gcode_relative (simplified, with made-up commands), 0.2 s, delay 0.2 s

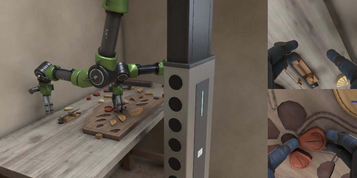R 318 2 32, 0 0 -100, -91 41 0, 46, tips 0 -33 145, 12 30 145, -12 30 146. L 572 276 61, 1 0 -100, 91 -42 1, 49, tips 0 34 145, 12 -33 146, -12 -32 147. Base. Camera -628 1000 560, 61 -74 -29, -78 -63 -3

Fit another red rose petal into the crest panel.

T1 G91 G1 X13.4 Y-14.5 Z18.3 A0.0 B0.0 C0.0 S59.0
T1 M100 (index) 0.0 -1.8 -0.1
T2 G91 G1 X0.0 Y0.0 Z0.0 A0.0 B0.0 C0.0 S48.8
